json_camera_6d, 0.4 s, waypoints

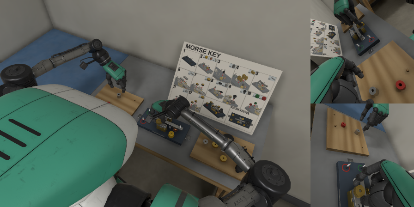R 16 73 949, 0 64 76, -45 -68 57, 1, tips -1 35 124, 30 59 125, 6 44 69, -10 41 62, -22 41 57. L -181 -73 1067, -1 65 76, -88 -37 30, 32, tips 15 -15 124, 15 -79 126, 6 -44 74, -10 -40 66, -21 -39 59. Base. Camera 849, 1 -64 -77
{"right": {"position": [0.016, 0.073, 0.949], "rotation": [-0.891, 0.347, -0.294, -0.454, -0.682, 0.573], "gripper": 0.001, "thumb": [-0.001, 0.035, 0.124], "index": [0.030, 0.059, 0.125], "middle": [0.006, 0.044, 0.069], "ring": [-0.010, 0.041, 0.062], "little": [-0.022, 0.041, 0.057]}, "left": {"position": [-0.181, -0.073, 1.067], "rotation": [-0.472, 0.671, -0.572, -0.881, -0.366, 0.299], "gripper": 0.032, "thumb": [0.015, -0.015, 0.124], "index": [0.015, -0.079, 0.126], "middle": [0.006, -0.044, 0.074], "ring": [-0.010, -0.040, 0.066], "little": [-0.021, -0.039, 0.059]}, "base": [0.000, 0.000, 0.000]}

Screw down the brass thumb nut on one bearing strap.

{"right": {"position": [0.015, 0.073, 0.948], "rotation": [-0.891, 0.346, -0.294, -0.455, -0.682, 0.573], "gripper": 0.000, "thumb": [0.009, 0.041, 0.124], "index": [0.023, 0.053, 0.124], "middle": [0.006, 0.044, 0.069], "ring": [-0.010, 0.041, 0.063], "little": [-0.022, 0.041, 0.057]}, "left": {"position": [-0.181, -0.073, 1.067], "rotation": [-0.465, 0.674, -0.574, -0.885, -0.360, 0.294], "gripper": 0.032, "thumb": [0.015, -0.014, 0.124], "index": [0.015, -0.080, 0.125], "middle": [0.006, -0.044, 0.074], "ring": [-0.010, -0.040, 0.066], "little": [-0.021, -0.039, 0.059]}, "base": [0.000, 0.000, 0.000]}
